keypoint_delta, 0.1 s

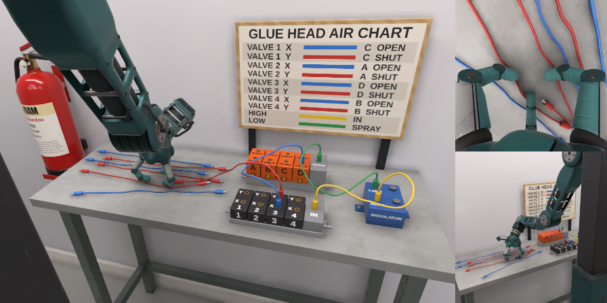R -240 530 796, -12 98 13, 97 9 23, 46, tips 0 -32 137, 27 16 137, -27 15 137. Base. Camera 534, -3 48 87, 100 5 0

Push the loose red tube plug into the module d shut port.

R496500488505500501496499499t500501500i499500500m500500500 B500500500
